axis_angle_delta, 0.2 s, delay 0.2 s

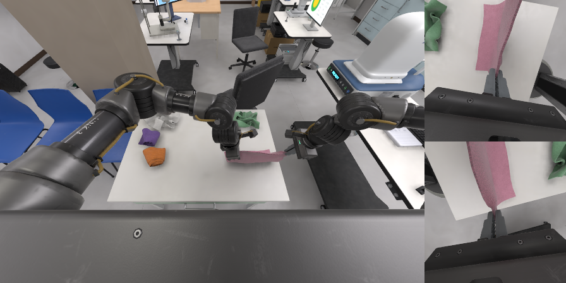R 415 -338 986, 15 14 -98, 99 0 15, 4. L 414 -108 983, 15 -31 -94, -99 0 -15, 3. Base. Camera 120 -1 1543, 53 0 -85, 0 -100 0

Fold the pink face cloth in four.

right position: -4.6 0.1 -1.9; rotation: 0.00 1.00 0.00 3.8; gripper: 0.0
left position: -4.6 0.0 -1.9; rotation: 0.01 1.00 -0.05 4.0; gripper: 0.0
base: 0.0 0.0 0.0
